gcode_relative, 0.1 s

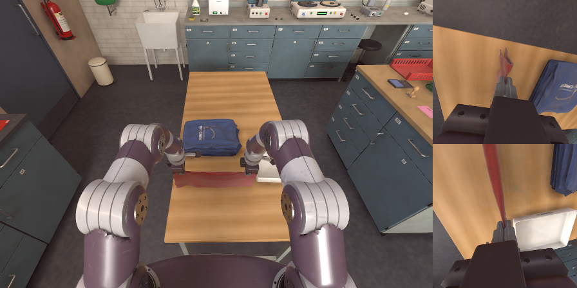R 549 -148 981, 15 1 -99, 99 3 15, 6. L 552 162 981, 16 0 -99, 99 2 16, 4. Base. Head 0 48. Camera 24 0 1763, 67 0 -75, 0 -100 0

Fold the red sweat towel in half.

T1 G91 G1 X1.9 Y-0.1 Z-0.1 A0.0 B-0.4 C0.0 S7.1
T2 G91 G1 X2.1 Y-0.5 Z1.4 A0.0 B0.0 C0.0 S0.0
